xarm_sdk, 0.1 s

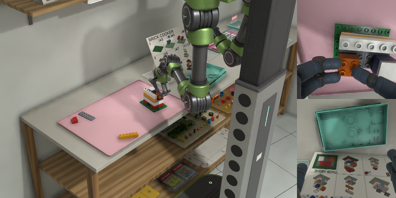R 463 -400 997, 0 0 -100, -9 100 0, 126, tips 0 -75 146, 12 74 147, -12 74 147. L 417 57 864, 3 0 -100, 99 -15 3, 15, tips 0 16 129, 12 -15 130, -12 -15 130. Base. Camera -833 1528 2034, 57 -63 -53, -74 -68 1
right.set_servo_cartesian([462.9, -400.3, 997.3, -179.9, -0.1, -174.9])
right.set_gripper_position(850)
right.move_thumb(0.0, -74.9, 145.6)
right.move_index(11.5, 73.7, 146.7)
right.move_middle(-11.5, 73.7, 146.7)
left.set_servo_cartesian([417.3, 57.4, 863.9, 178.2, -0.1, 81.4])
left.set_gripper_position(99)
left.move_thumb(0.0, 16.4, 128.8)
left.move_index(11.5, -15.3, 130.1)
left.move_middle(-11.5, -15.4, 130.2)
base.move(0.0, 0.0, 0.0)

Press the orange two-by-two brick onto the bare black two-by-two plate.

right.set_servo_cartesian([463.4, -400.1, 997.1, -179.9, -0.2, -174.9])
right.move_index(11.5, 73.6, 146.7)
right.move_middle(-11.5, 73.6, 146.7)
left.set_servo_cartesian([416.7, 58.4, 853.4, 178.3, -0.2, 81.4])
left.set_gripper_position(0)
left.move_thumb(0.0, 8.4, 124.1)
left.move_index(11.5, -9.4, 128.3)
left.move_middle(-11.5, -9.3, 127.6)
base.move(0.2, -0.1, 0.0)
